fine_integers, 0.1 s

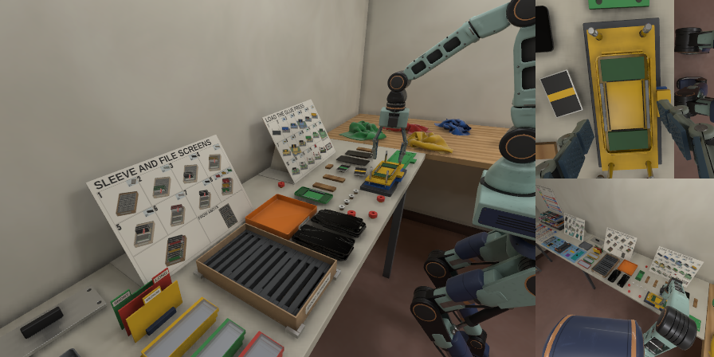R 411 -19 933, 1 -1 -100, -98 -20 -1, 80. Base. Camera 159 1088 1360, 55 -71 -44, -80 -59 -5
41061,-1933,93283,-24352,19823,-207,8042,0,0,0

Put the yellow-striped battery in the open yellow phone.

42851,-2211,96483,-27338,15402,-200,8043,-11,11,4
